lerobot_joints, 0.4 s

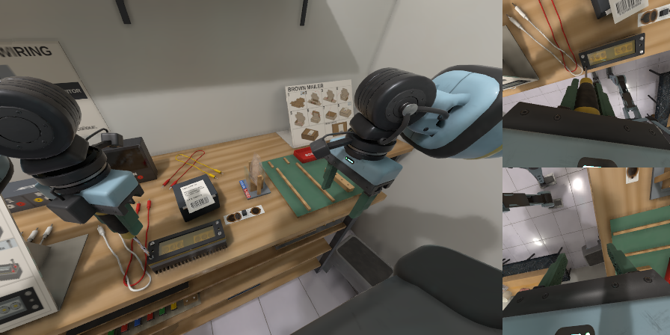R joints 134 71 -86 133 -71 101 -26, 350 -301 191, -1 0 -100, 100 0 -1, 75. L joints 124 34 -79 111 102 -102 -130, 437 124 194, 0 0 -100, -49 -87 0, 29. Torso joints 407. Base. Head -21 39. Camera 193 -31 473, 72 -28 -63, -36 -93 0
{"right_j1.pos": 133.6, "right_j2.pos": 71.0, "right_j3.pos": -85.5, "right_j4.pos": 132.7, "right_j5.pos": -71.3, "right_j6.pos": 101.1, "right_j7.pos": -26.3, "right_grip.pos": 68, "left_j1.pos": 124.3, "left_j2.pos": 33.9, "left_j3.pos": -79.0, "left_j4.pos": 111.2, "left_j5.pos": 101.9, "left_j6.pos": -101.6, "left_j7.pos": -130.1, "left_grip.pos": 26, "t1.pos": 406.7, "forward.pos": 0.0, "left.pos": 0.0, "turn_left.pos": 0.0, "pan.pos": -21.1, "tilt.pos": 39.2}

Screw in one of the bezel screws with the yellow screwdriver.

{"right_j1.pos": 134.0, "right_j2.pos": 71.0, "right_j3.pos": -85.2, "right_j4.pos": 132.6, "right_j5.pos": -70.9, "right_j6.pos": 101.4, "right_j7.pos": -26.2, "right_grip.pos": 68, "left_j1.pos": 126.9, "left_j2.pos": 34.2, "left_j3.pos": -80.1, "left_j4.pos": 110.9, "left_j5.pos": 103.6, "left_j6.pos": -101.1, "left_j7.pos": -114.7, "left_grip.pos": 0, "t1.pos": 404.4, "forward.pos": 0.0, "left.pos": -0.1, "turn_left.pos": 0.0, "pan.pos": -21.1, "tilt.pos": 39.2}
